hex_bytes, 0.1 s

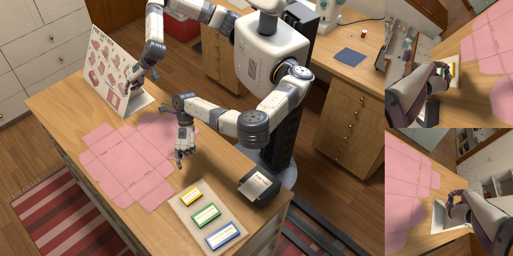R -303 1043 1120, 2 97 25, -98 7 -18, 0, tips 33 78 94, 29 110 121, 5 40 64, -10 38 59, -22 37 54. L -96 1129 810, 25 97 -1, 33 -7 94, 0, tips 32 -78 95, 29 -110 121, 5 -40 64, -10 -38 59, -22 -37 55. Base. Camera 2092, -6 77 64, 100 7 0

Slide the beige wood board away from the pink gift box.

82F80B8B9800800800FFF8008008008008008008008008008008008008008008008227E78A1800800800FFF800800800800800800800800800800800800800800800800800800
